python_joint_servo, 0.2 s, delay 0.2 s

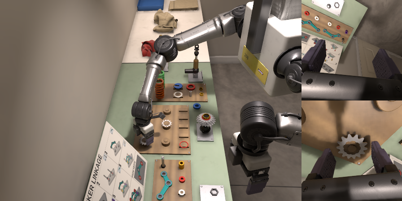R joints 74 10 -111 65 -95 62 -146, 567 -39 45, 0 0 -100, -44 90 0, 72. L joints 4 99 10 113 103 -99 25, 371 498 433, 0 0 -100, 0 100 0, 94. Torso joints 537. Base. Camera 651 876 1040, -11 -76 -64, -98 19 -6
right.servo_j([1.291, 0.175, -1.937, 1.143, -1.663, 1.084, -2.557])
right.gripper.move(0.072)
left.servo_j([0.065, 1.720, 0.169, 1.974, 1.802, -1.725, 0.428])
left.gripper.move(0.094)
torso.move(0.537)
base.move(0.000, 0.000, 0.000)

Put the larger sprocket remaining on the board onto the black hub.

right.servo_j([1.269, 0.163, -1.941, 1.112, -1.669, 1.069, -2.578])
